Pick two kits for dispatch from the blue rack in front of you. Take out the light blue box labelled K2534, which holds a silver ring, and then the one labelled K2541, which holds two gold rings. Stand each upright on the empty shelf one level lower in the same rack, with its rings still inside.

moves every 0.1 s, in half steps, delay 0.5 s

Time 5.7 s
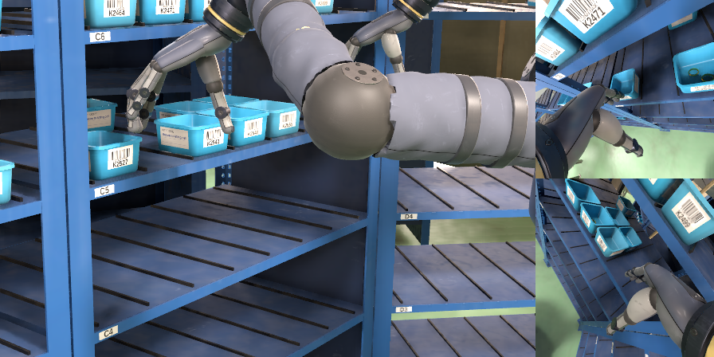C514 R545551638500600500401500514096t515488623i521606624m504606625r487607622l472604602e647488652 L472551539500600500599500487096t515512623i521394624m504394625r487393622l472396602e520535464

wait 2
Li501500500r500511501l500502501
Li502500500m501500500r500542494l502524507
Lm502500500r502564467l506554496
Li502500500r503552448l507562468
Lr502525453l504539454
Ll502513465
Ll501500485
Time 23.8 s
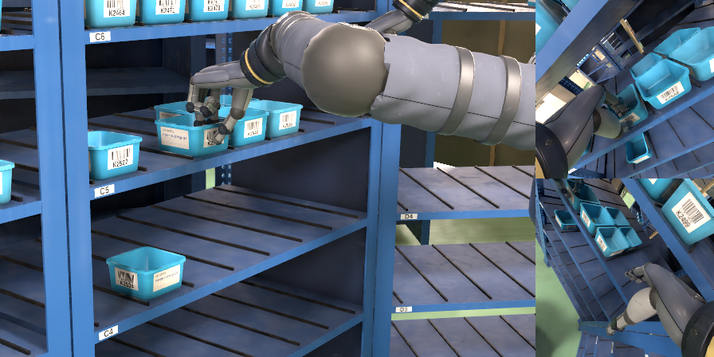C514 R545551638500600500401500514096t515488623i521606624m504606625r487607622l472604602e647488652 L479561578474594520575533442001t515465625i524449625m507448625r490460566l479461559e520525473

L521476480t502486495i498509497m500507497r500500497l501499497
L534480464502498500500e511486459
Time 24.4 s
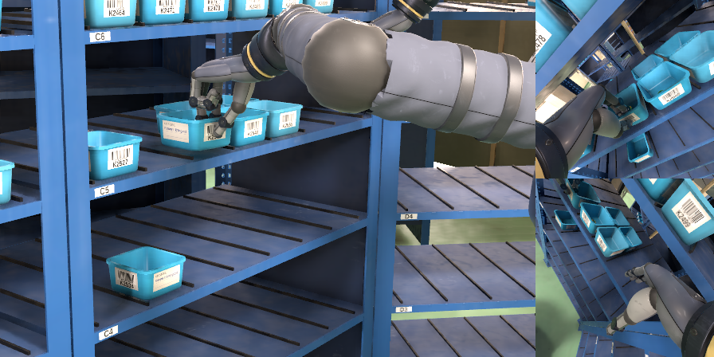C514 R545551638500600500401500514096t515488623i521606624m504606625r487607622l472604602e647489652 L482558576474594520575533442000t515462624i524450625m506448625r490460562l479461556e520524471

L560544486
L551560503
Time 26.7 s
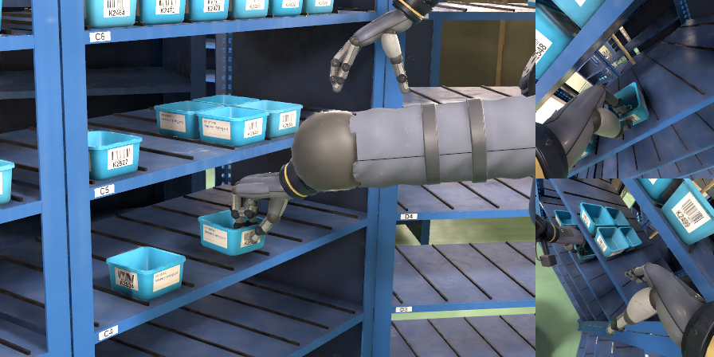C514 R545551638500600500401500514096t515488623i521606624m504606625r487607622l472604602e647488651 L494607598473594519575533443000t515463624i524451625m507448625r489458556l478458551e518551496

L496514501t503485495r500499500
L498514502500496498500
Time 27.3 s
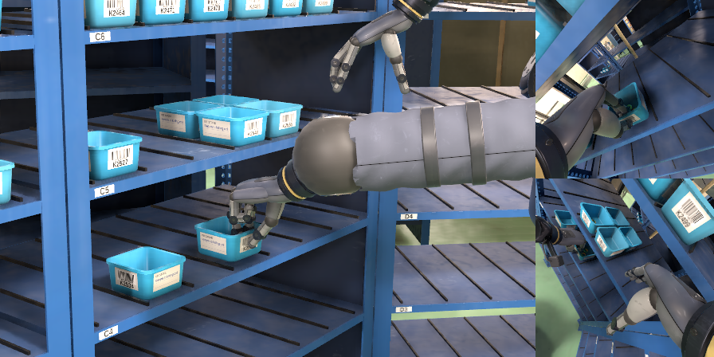C514 R545551638500600500401500514096t515488623i521606624m504606625r487607622l472604602e647488651 L493610598475595517581530450000t515463624i524451625m507448625r489457556l478458551e519554498

Lt500501500i500501500m500501500
Lt500502500i500499500m500499500
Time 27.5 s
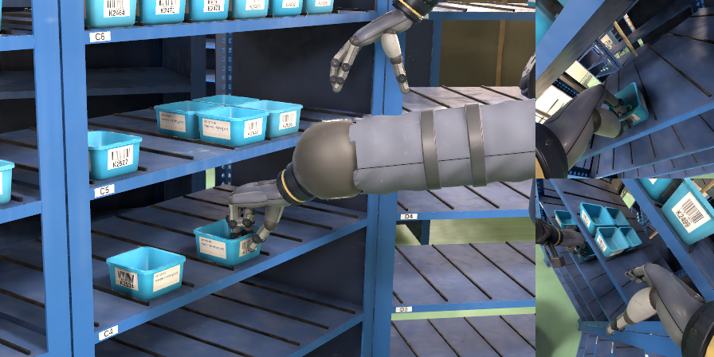C514 R545551638500600500401500514096t515488623i521606624m504606625r487607622l472604602e647488651 L492611598476596517582529451000t515463624i524450625m507448625r490457556l478458551e519554499

L500502500t500503500i501495501m500497500
Lt500503499i500495500m500496499
Lt500507500i501487500m500490500r500501502l500501501
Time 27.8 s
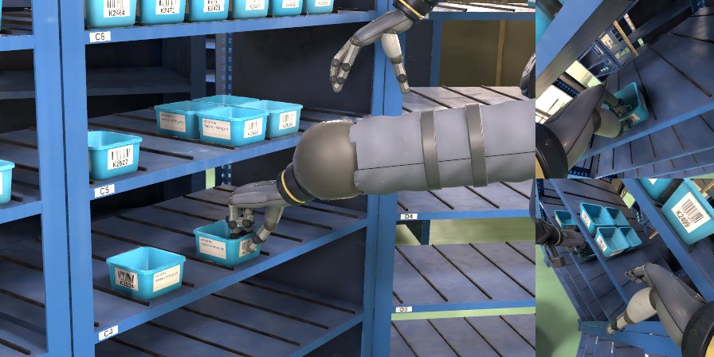C514 R545551638500600500401500514096t515488623i521606624m504606625r487607622l472604602e647488651 L492611598476596517582529451000t515463624i524450626m507448625r490457556l478458551e519554499

Lt500508500i500483498m500490500r500500504l501503503
Lt500505501i500487500r500501505l501502505
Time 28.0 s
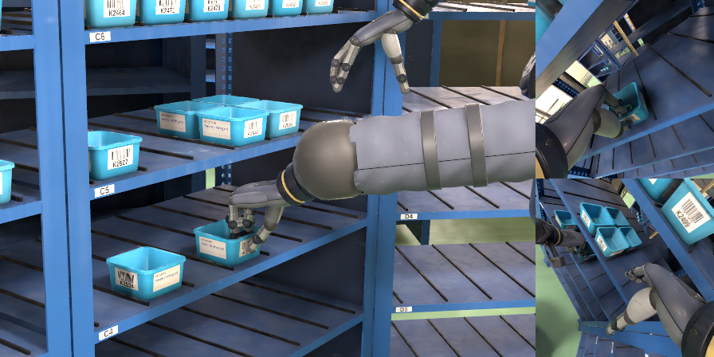C514 R545551638500600500401500514096t515488623i521606624m504606625r487607622l472604602e647488651 L492611598476596517582529451001t515465624i524450626m507448625r490457556l478458551e519554499

Lt500499500i500494499r501503505
Lt500498500r500503504l500500502
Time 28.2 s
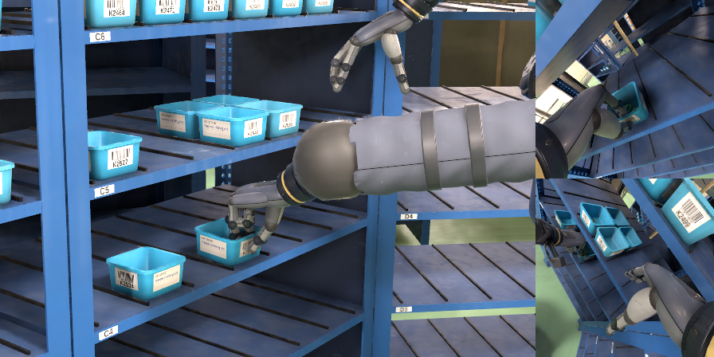C514 R545551638500600500401500514096t515488623i521606624m504606625r487607622l472604602e647488651 L492611598476596516582529451004t515466624i524450626m507446625r490457556l478458551e519555499

L502490498i500502500r500502503l500500502
L502476498501500504500r500500502e497482495
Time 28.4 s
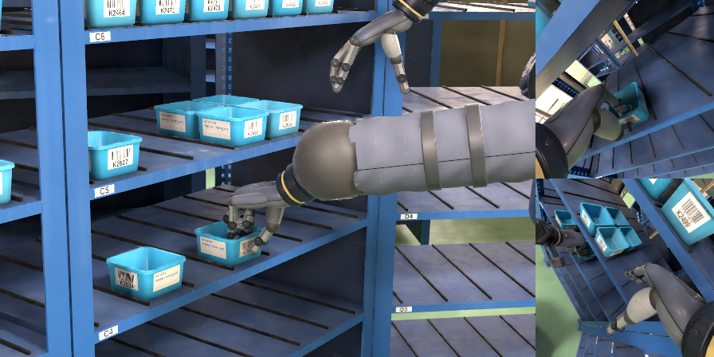C514 R545551638500600500401500514096t515488623i521606624m504606625r487607622l472604602e647488651 L492611598476596516582529451016t515471624i524441626m507439625r490458558l478460552e519555499

L507466495503500505500r500500502e496480491
L517464489503500505500l501500502e495478485
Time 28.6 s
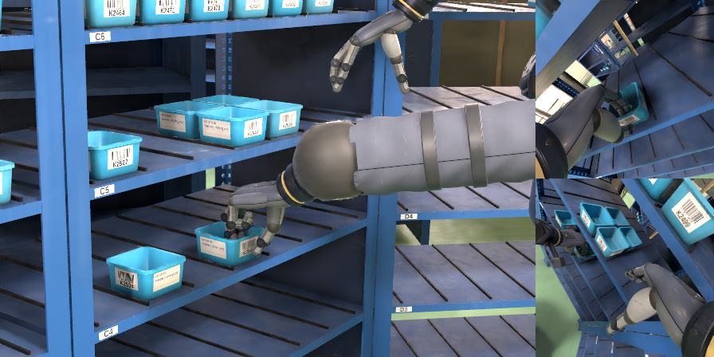C514 R545551638500600500401500514096t515488623i521606624m504606625r487607622l472604602e647488651 L492611598476596517582529451023t515473625i524434626m507436625r490458561l479461555e519555499

L531472480r500500502
L545484471
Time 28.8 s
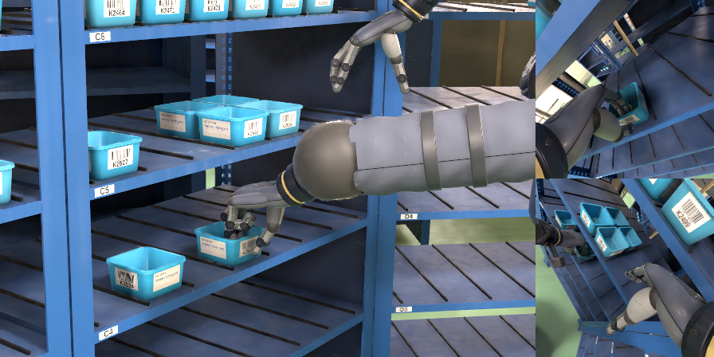C514 R545551638500600500401500514096t515488623i521606624m504606625r487607622l472604602e647488651 L493611598476596517582529451020t515471624i524435625m507436625r490460563l478461556e519554499

L559494462l500500501
L572498452498500500500e498500473
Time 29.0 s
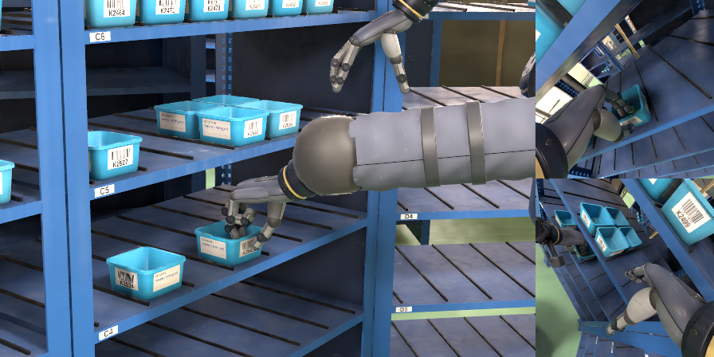C514 R545551638500600500401500514096t515488623i521606624m504606625r487607622l472604602e647488651 L493607598474595518581532451020t515471624i524436626m507436625r490460564l478461557e519552498

L574498451e497494475
L567496455
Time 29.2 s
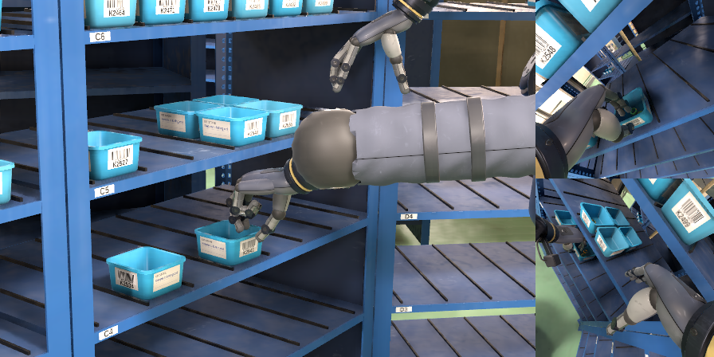C514 R545551638500600500401500514096t515488623i521606624m504606625r487607622l472604602e647488651 L496604596472594518581533451020t515471624i524436626m507436625r490460565l479461558e518550496

L555498465498500500500
L536500477
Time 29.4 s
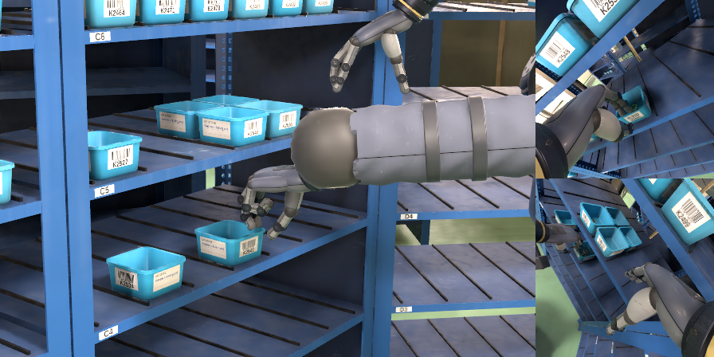C514 R545551638500600500401500514096t515488623i521606624m504606625r487607622l472604602e647488652 L502603592472594518581533451020t515471624i524436626m507436625r490460566l479461559e518550493

L519500488
hold
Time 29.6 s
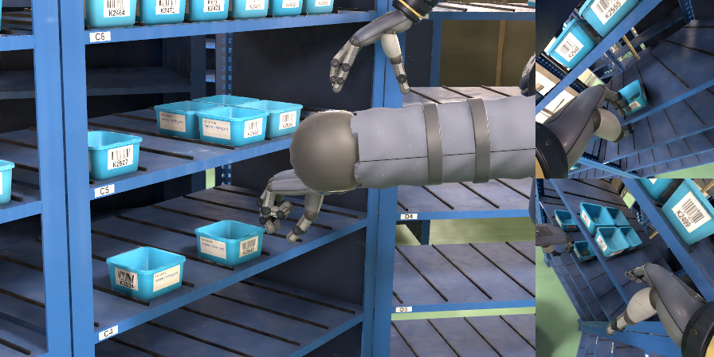C514 R545551638500600500401500514096t515488623i521606624m504606625r487607622l472604602e647488652 L511603586472594518581533451020t515471624i524436626m507436625r490460566l479461559e518550490

L502500498
hold
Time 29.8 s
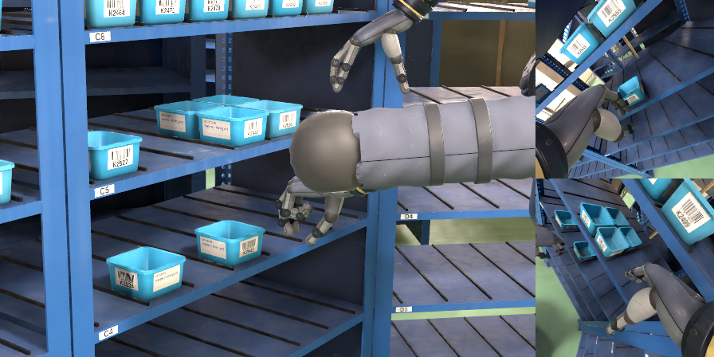C514 R545551638500600500401500514096t515488623i521606624m504606625r487607622l472604602e647488652 L517602582472594518581533451020t515471624i524436626m507436625r490460566l479461559e518550488

hold
hold
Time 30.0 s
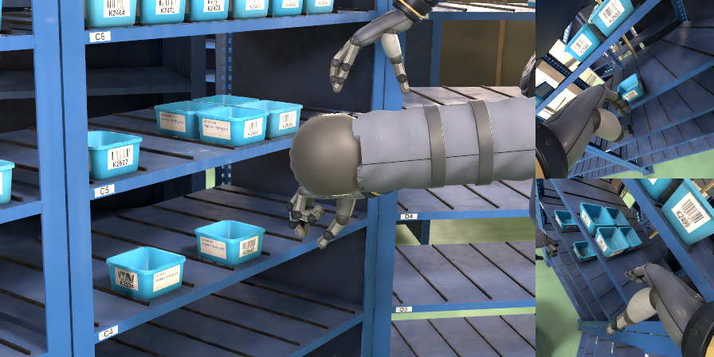C514 R545551638500600500401500514096t515488623i521606624m504606625r487607622l472604602e647488652 L519602581472594518581533451020t515471624i524436626m507436625r490460566l479461559e518551488

hold
hold
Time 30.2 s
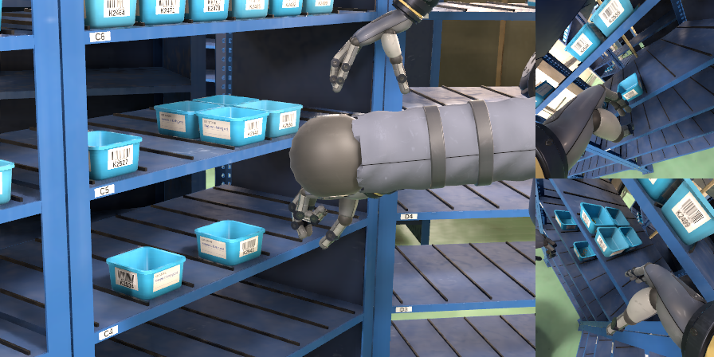C514 R545551638500600500401500514096t515488623i521606624m504606625r487607622l472604602e647488651 L519602580472595517581533451020t515471624i524436626m507436625r490460566l479461559e518551488

hold
hold
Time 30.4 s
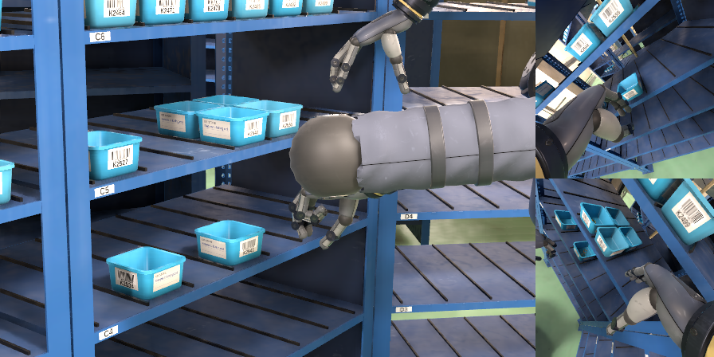C514 R545551638500600500401500514096t515488623i521606624m504606625r487607622l472604602e647488651 L519602580473595517581532451020t515471624i524436626m507436625r490460566l479461559e518551488

hold
hold
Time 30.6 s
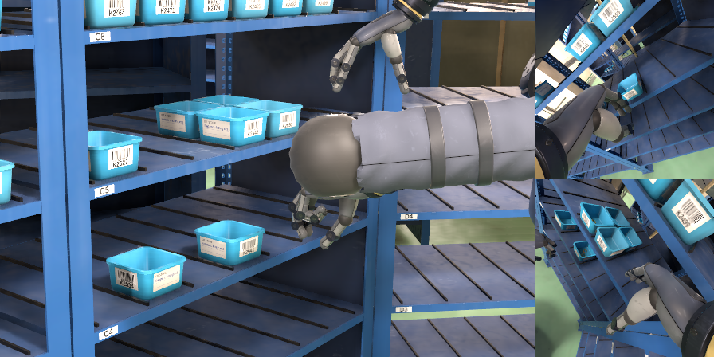C514 R545551638500600500401500514096t515488623i521606624m504606625r487607622l472604602e647488651 L519602580473595517581532451020t515471624i524436626m507436625r490460566l479461559e518551488

hold
hold
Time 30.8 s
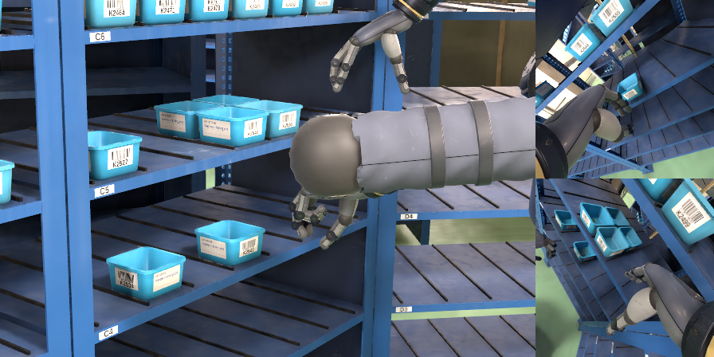C514 R545551638500600500401500514096t515488623i521606624m504606625r487607622l472604602e647488651 L519602580473595517581532451020t515471624i524436626m507436625r490460566l479461559e518551488

done
